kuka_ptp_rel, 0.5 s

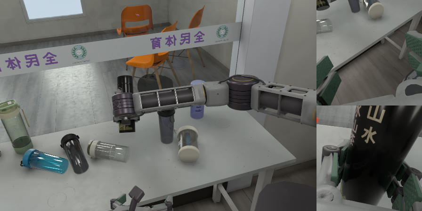R joints 78 28 -80 67 -148 90 95, 797 -308 126, 43 -58 -69, -83 -56 -4, 64. L joints 24 45 -25 126 -94 66 -21, 484 54 175, 17 -83 -53, -95 -29 14, 112. Torso joints 239. Camera 234 406 751, 42 -73 -54, -88 -47 -4

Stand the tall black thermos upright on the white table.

R: PTP_REL {A1 7.01, A2 -0.29, A3 -27.52, A4 -1.77, A5 -10.31, A6 -5.40, A7 16.22}
R: GRIP(49.9)
